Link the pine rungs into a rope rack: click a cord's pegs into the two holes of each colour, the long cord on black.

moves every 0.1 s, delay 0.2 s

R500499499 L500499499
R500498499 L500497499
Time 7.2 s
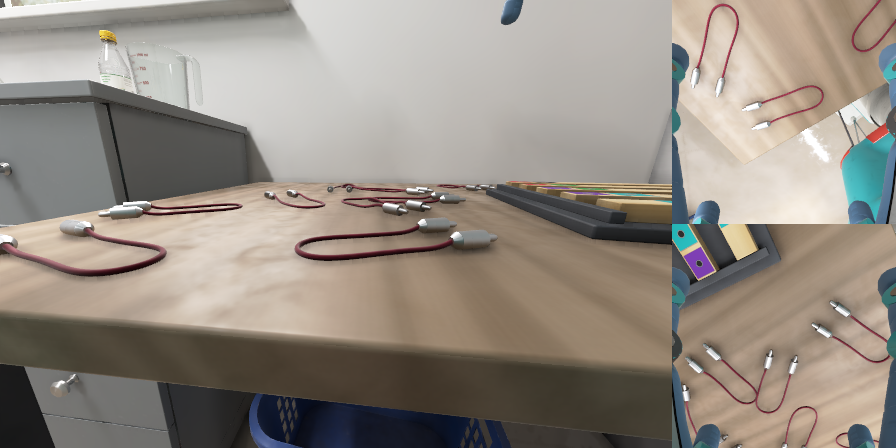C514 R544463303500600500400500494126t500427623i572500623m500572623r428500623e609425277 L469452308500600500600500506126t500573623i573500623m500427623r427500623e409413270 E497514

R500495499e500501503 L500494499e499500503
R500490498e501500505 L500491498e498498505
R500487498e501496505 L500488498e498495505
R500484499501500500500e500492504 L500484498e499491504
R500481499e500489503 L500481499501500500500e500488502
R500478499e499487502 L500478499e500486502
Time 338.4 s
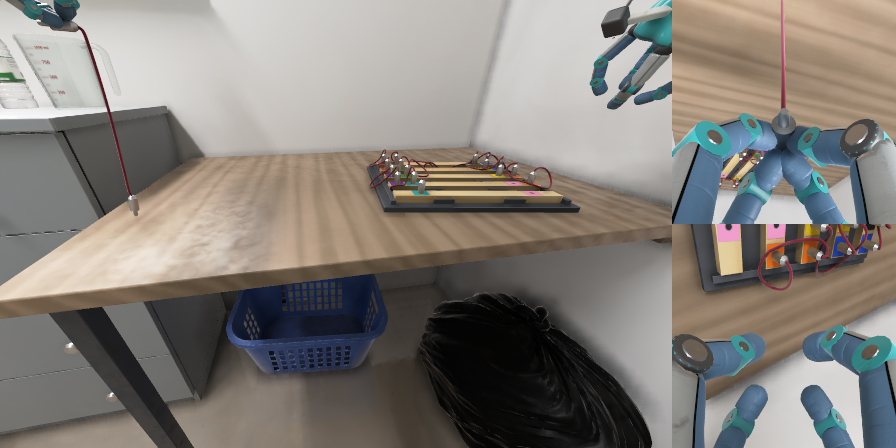C528 R608499356519582553564448557035t500476623i524500623m500524623r476500623e640473271 L412479350538591519411530533003t500511620i513500622m500495616r496500616e399439268 E486529

L535526499500505500500
L547521496500504500500
L555515493
L555510491501501499500
L553509490500502499500
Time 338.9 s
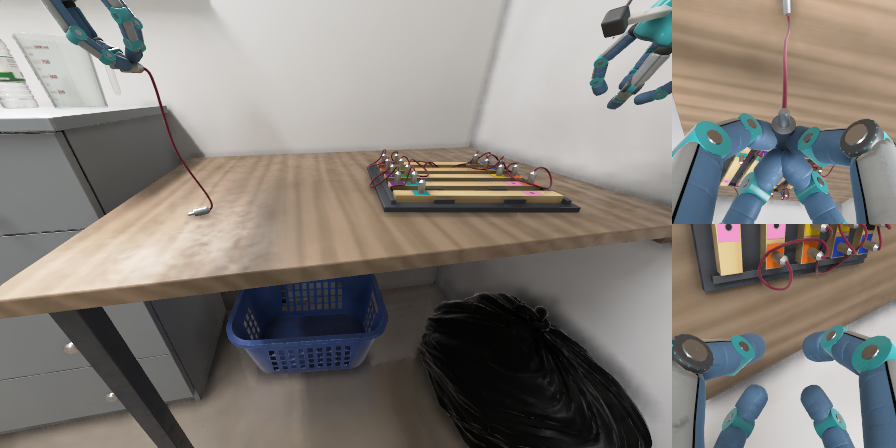C528 R608499356519582553564448557035t500476623i524500623m500524623r476500623e640473271 L434492349539591516414530540003t500511620i513500622m500495616r496500616e403438269 E486529

L550509490
L549510491
L545513490
L535517488501501500500
L515525487e502501501
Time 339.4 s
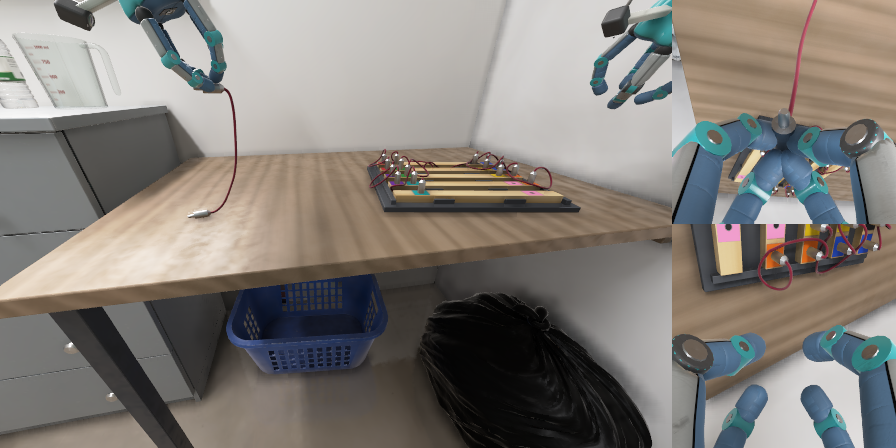C528 R608499356519582553564448557035t500476623i524500623m500524623r476500623e640473271 L459498345540591515415530542003t500511620i513500622m500495616r496500616e410435271 E486529

L495532487e492504499
L482539486
L477541485
L475543484500501500500
L476542485
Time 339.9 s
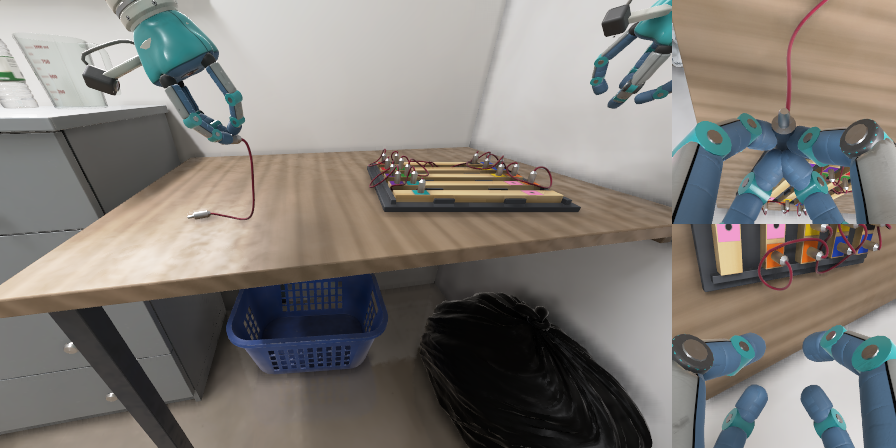C528 R608499356519582553564448557035t500476623i524500623m500524623r476500623e640473271 L461515338540590516415530543003t500511620i513500622m500495616r496500616e409437272 E486529

L476541485
L478538486
L480533488
L482526491
L485519493
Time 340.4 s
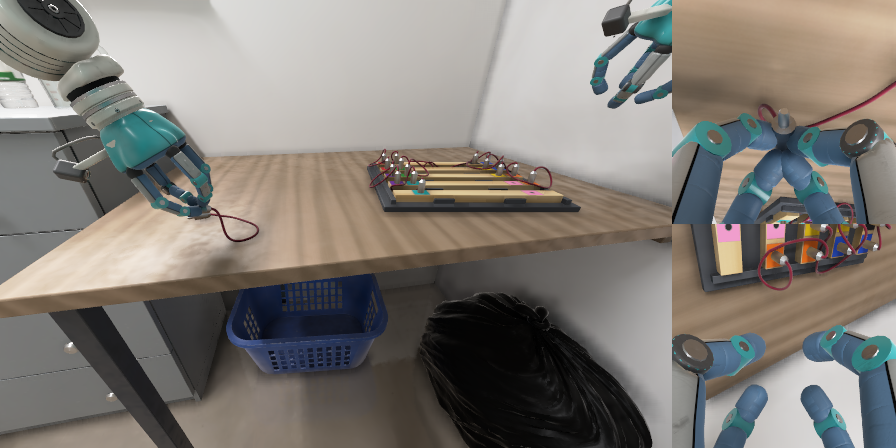C528 R608499356519582553564448557035t500476623i524500623m500524623r476500623e640473271 L447539330540590515415530544003t500511620i513500622m500495616r496500616e397449271 E486529

L488515494
L491510496
L494507497
L497503499
L499500499
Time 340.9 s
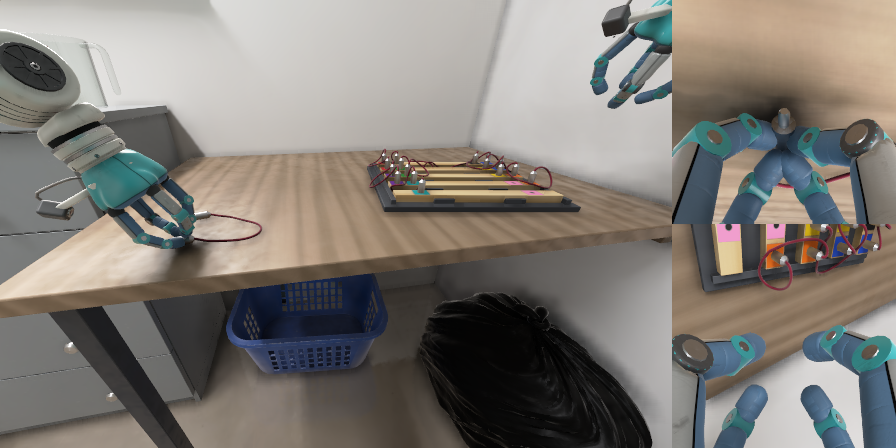C528 R608499356519582553564448557035t500476623i524500623m500524623r476500623e640473271 L441547328540590515415530544003t500511620i513500622m500495616r496500616e394453270 E486529

Lt500476481i463500465m500526476r525500477
Lt500474478i461500459m500529471r528500472
Lt500471474i459500453m500532466r530500467
hold
Li459500454m500531467
Lt500479483i466500468m500523479r522500480
Lt500497497i487500491m500502499r501500499
Lt500511503i508500501m500484507r482500507
Lt500513504i511500502m500482507r480500507
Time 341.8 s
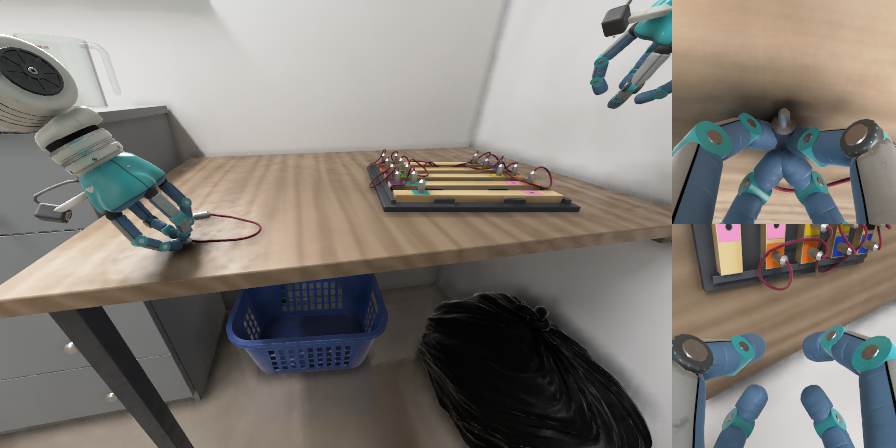C528 R608499356519582553564448557035t500476623i524500623m500524623r476500623e640473271 L441548327540590515415530544003t500511620i513500622m500495616r496500616e393454270 E486529

Lt500513504i512500503m500485505
Lt500511503i509500502
Lt500510502i508500501
R499499499500499500500 Lt500509502i507500501
R492500498498496499500 L499501499t500509502
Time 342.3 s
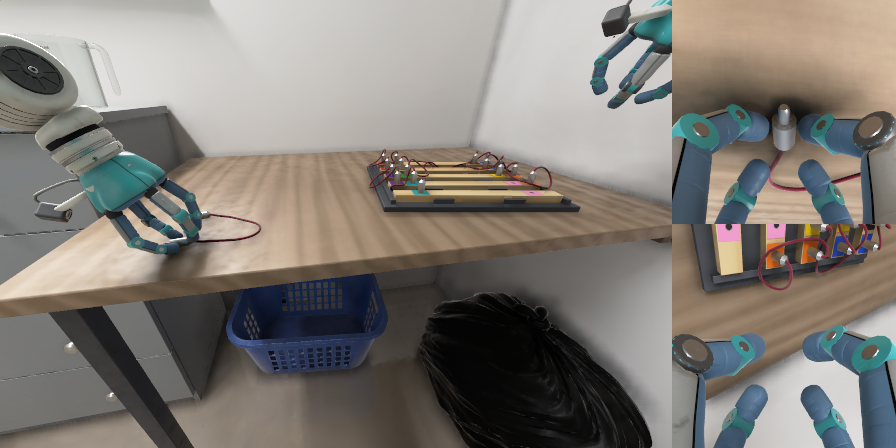C528 R608499356519582553564448557035t500476623i524500623m500524623r476500623e640473271 L441547328540590515415530544030t500521622i522500623m500477623r477500623e393454270 E486529

R483500497496491498500 Li505500502
R468502496493483496500 L499501500t500499500i495500499m500507497r507500498
R455504494490476494500 Lt500489496i483500493m500518492r518500492
R444505492489469493500 Lt500481491i473500486m500527485r527500485
R436505490489464493500 L501499499t500503502i504500502m500493503r493500503
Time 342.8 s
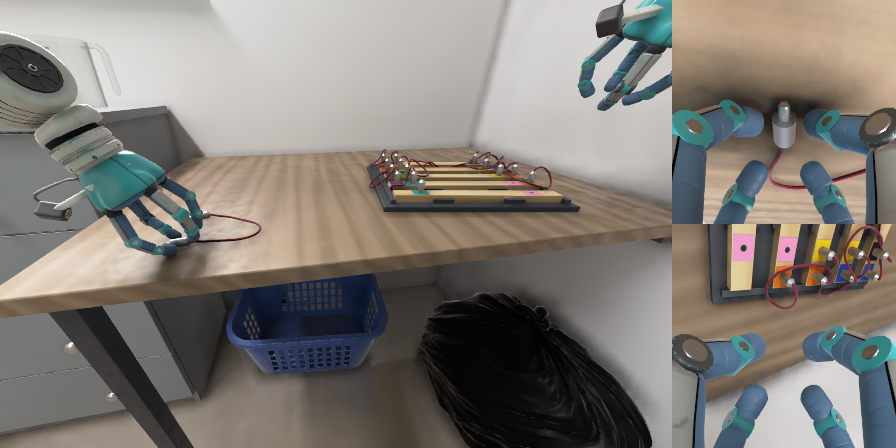C528 R601500355515585550553450568035t500476623i524500623m500524623r476500623e638474275 L441547328540590515415530544033t500524622i524500623m500478623r477500623e393453270 E486529

R434506490490461494500 L501497499t500509504i512500505m500484507
R434506490491461495500 Lt500510504i514500505
R433507490492460497500 Li507500502r493500502
R434506490494460498500 L499498499t500506502i503500501
R434506490496460500500 L498495499t500505502
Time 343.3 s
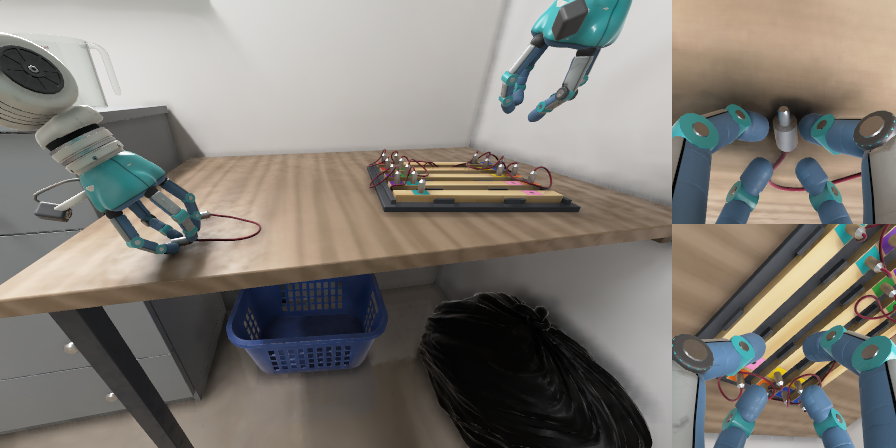C528 R562504349494594534484465592035t500476623i524500623m500524623r476500623e620483297 L441547328540590515415530544031t500522622i523500623m500478623r478500623e393453270 E486529

R433506490497460501500 L496489498
R434507490499460502500 L494478497t500501501i499500500
R434507490501459504500 L492467496500501500500t500498499
R434506490503459506500 L493456496502504502500t500497499
R434506490504460507500 L496449497504507504500
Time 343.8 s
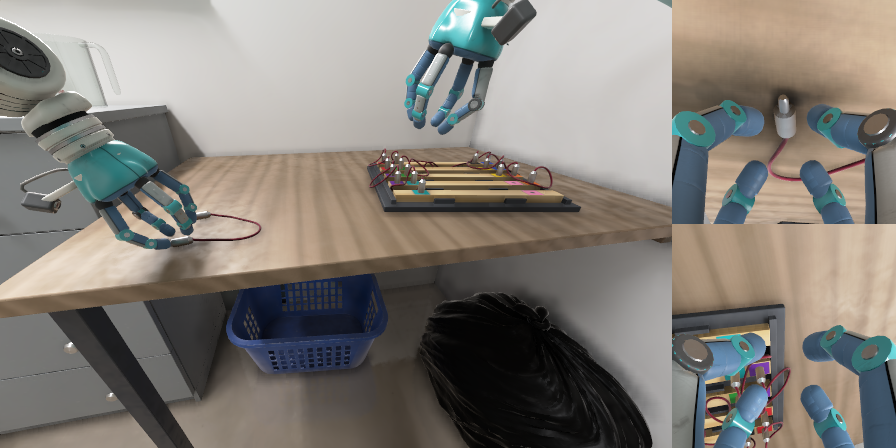C528 R525509343474595516424470557035t500476623i524500623m500524623r476500623e598489310 L439541327540590515415530544037t500527624i525500623m500476623r477500623e391448266 E486529

R433507489506461509500 L498450497507512508500
R433507490507462511500 L495457495510518511500
R434507490509462512500 L484464490512524515500
R434507490511462512500 L470471484514529519500
R436507490512465514500 L456479478514534523500
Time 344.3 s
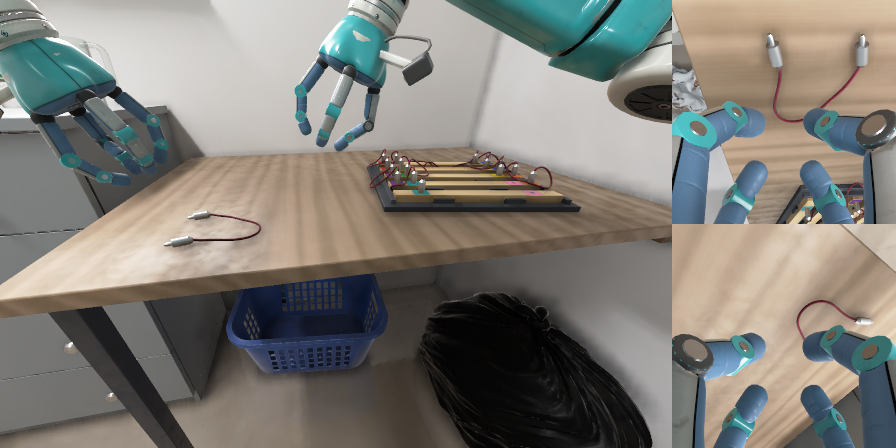C528 R488513338454589497412454488035t500476623i524500623m500524623r476500623e572494315 L435517325531593518425512565035t500525624i524500623m500476623r477500623e389431256 E486529

R440510491512467515500 L447484474513537525500e473491461
R450518492512470515500 L443487472510538526500e467502457
R462525494512474514500 L442487472508537528500e468507456
R476532495511478513500 L442487472506537529500e470511454
R487534497510483511500 L443487472504537530500e473514453
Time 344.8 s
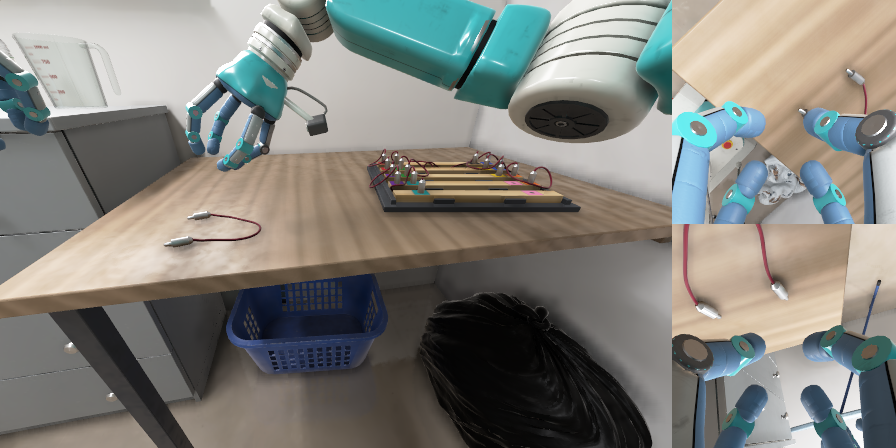C528 R458519333440578483446445436035t500476623i524500623m500524623r476500623e553497312 L411508314507596528478474594035t500525623i524500623m500476623r477500623e379427240 E486529

R495528498507489507500 L443488472501536531500e476518453
R498517498504493504500 L444488473499535531500e480520453
R499508499 L449489475497531528500e486518457
R500502499501499501500 L457490479496525525500
L470493485497518518500
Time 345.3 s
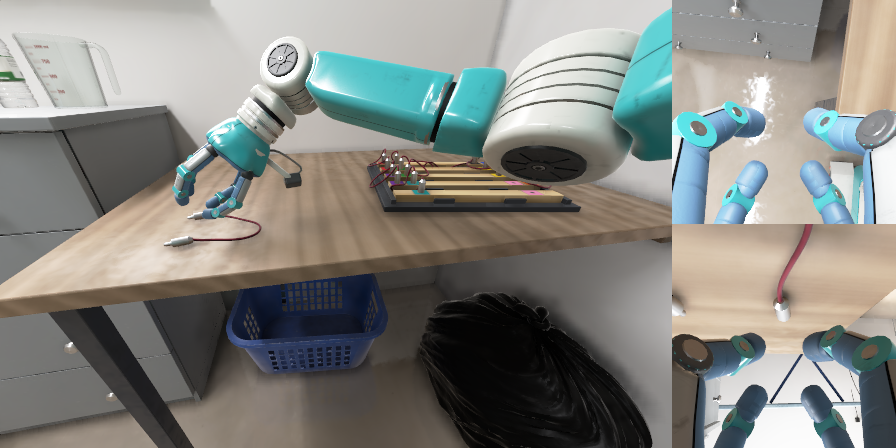C528 R450535332434571475477449417035t500476623i524500623m500524623r476500623e547505307 L379502299477589539557480580035t500525623i524500623m500476623r477500623e364435213 E486529

L482495490497511511500
R501498500 L491497495498505506500
hold
hold
hold
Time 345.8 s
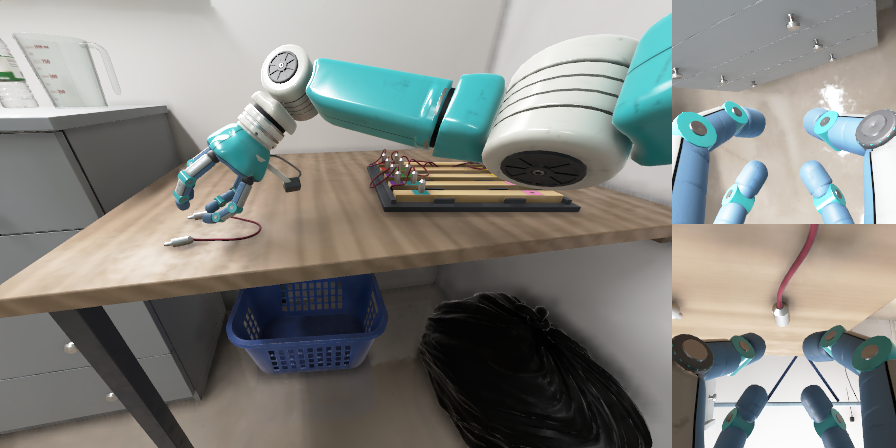C528 R450536332434571475478450416035t500476623i524500623m500524623r476500623e547506307 L364499292464583543580504559035t500525623i524500623m500476623r477500623e362441201 E486529

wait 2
R496503498500499500500
R492508497500498500500
R486513495500496500500
R483517494500495500500
R485516494
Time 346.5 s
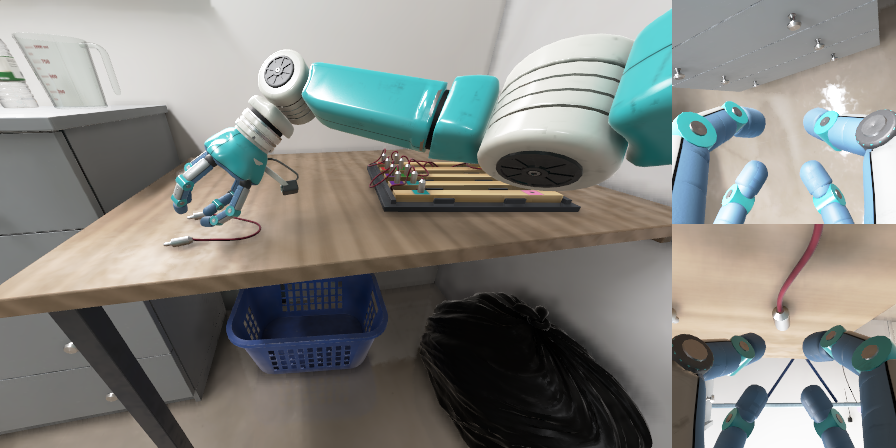C528 R449538331434571474479450416035t500476623i524500623m500524623r476500623e545506306 L364499292464583543580504559035t500525623i524500623m500476623r477500623e362441201 E486529

R488512495500498500500
R492507497
R496504498
R499502498
hold
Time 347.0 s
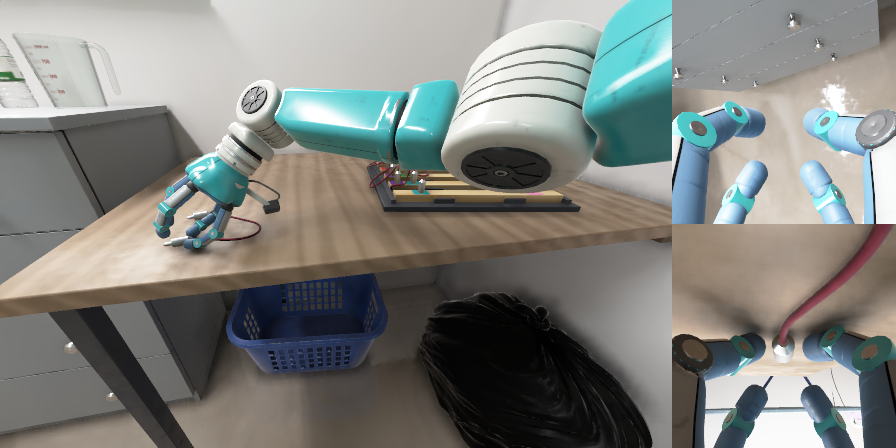C528 R441545329436570470484449415034t500476623i524500623m500524623r476500623e535505302 L364499292464583543580504559035t500525623i524500623m500476623r477500623e362441201 E486529

Rt500498500
hold
Rt500503501i496500500m500496500r504500500
Rt500510501i489500500m500488500r512500500
R500502499t500511501i488500500m500488500r512500500
R500502499t500505499i495500499m500494499r506500499
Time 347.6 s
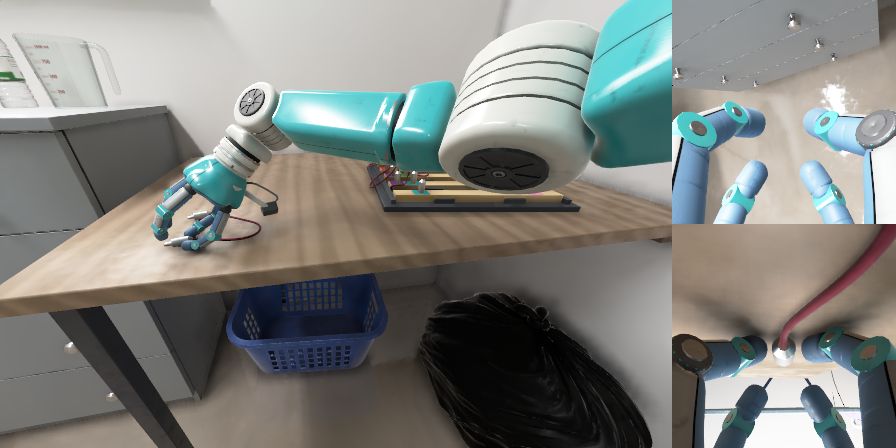C528 R441546329436570470484450415029t500480623i521500623m500522623r478500623e534505302 L364499292464583543580504559035t500525623i524500623m500476623r477500623e362441201 E486529

R500501499t500514490i478500486m500479486r521500486
R500503499t500527478i462500466m500465468r535500468
Rt500533468i457500450m500463455r537500455
R501502499t500531471i458500453m500468463r531500464
Rt500530473m500468464
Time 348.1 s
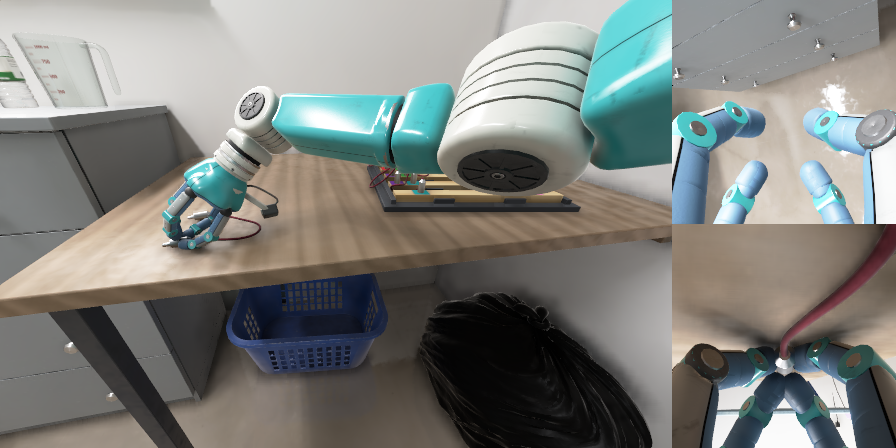C528 R441547329436570470484449415005t500488621i514500622m500506617r496500617e534505302 L364499292464583543580504559035t500525623i524500623m500476623r477500623e362441201 E486529

Rm500468465r530500466
hold
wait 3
R500496499
R500487500500501499500
R499473500498504498500t500527476i459500457m500470468r529500469
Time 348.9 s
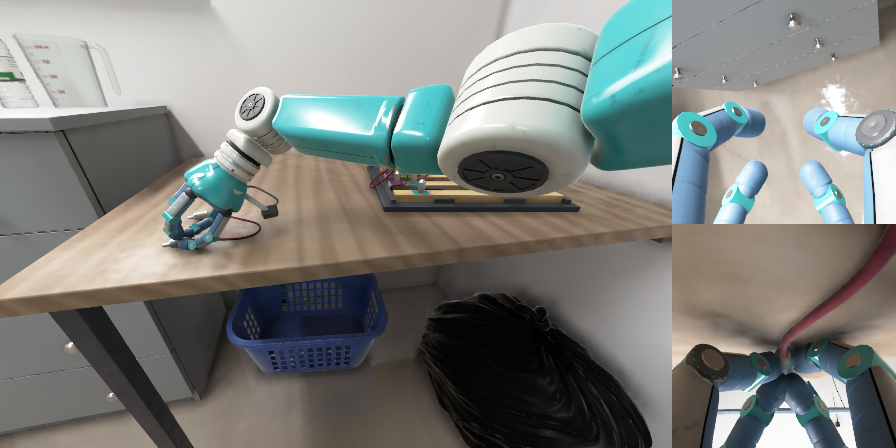C528 R441547329435570470484450415002t500490620i514500622m500505616r497500616e534505302 L364499292464583543580504559035t500525623i524500623m500476623r477500623e362441201 E486529

R500462501496508495500t500523482i463500466m500474476r524500477
R499457504491516490500t500520485i466500471m500477481r521500482
R497456507485525486500t500519487i468500474m500479483r519500484
R496455508480531487500t500513492i474500482m500486490r513500491
R497456509477535491500t500516490i471500479m500483487r516500488e498475507
